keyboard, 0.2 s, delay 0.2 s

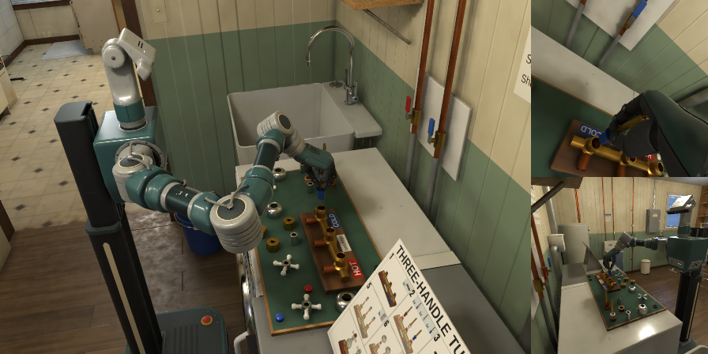R 108 730 1060, 7 100 0, 100 -7 0, 0, tips 16 40 124, 24 54 125, 5 55 125, -10 42 56, -22 42 51. Base. Camera 903, -4 55 83, 100 6 0

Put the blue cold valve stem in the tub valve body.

-
